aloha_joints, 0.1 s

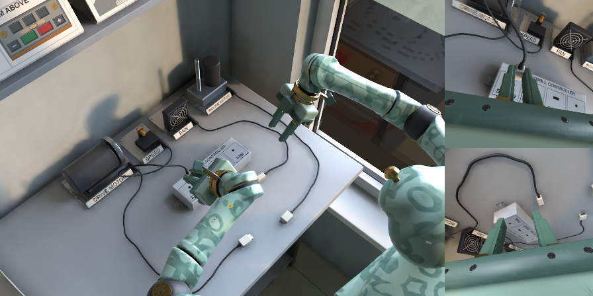R joints 79 29 -51 80 117 -108 -3, 607 -125 114, 10 46 -88, -98 18 -2, 44. L joints 83 30 -80 106 55 -109 -53, 634 142 102, 80 17 -58, 29 -95 12, 13. Torso joints 260. Base. Camera 25 479 1162, 48 -34 -81, -60 -80 -1
[1.447, 0.530, -1.392, 1.852, 0.968, -1.897, -0.933, 0.12, 1.386, 0.510, -0.899, 1.398, 2.034, -1.887, -0.052, 0.40, 0.260, 0.000, 0.000, 0.000]

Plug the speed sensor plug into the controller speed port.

[1.427, 0.571, -1.495, 1.894, 0.738, -1.777, -1.037, 0.00, 1.386, 0.510, -0.899, 1.398, 2.034, -1.886, -0.052, 0.40, 0.260, 0.000, 0.000, 0.000]
